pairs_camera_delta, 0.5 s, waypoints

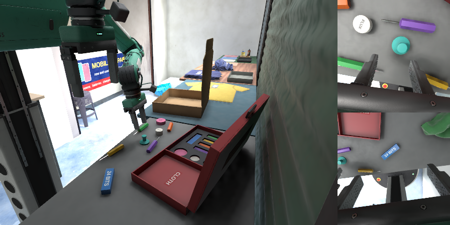R -163 -66 432, 1 92 40, -36 38 -85, 110. L -122 46 803, 18 92 35, -36 39 -85, 53. Base. Camera 448, -1 -92 -40

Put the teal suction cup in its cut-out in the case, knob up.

R: position x=+0 y=+1 z=-1 rotation rx=+0.1 ry=+0.0 rz=-0.1 | L: position x=+13 y=+52 z=+0 rotation rx=-0.1 ry=+0.2 rz=-0.3 grip=-25
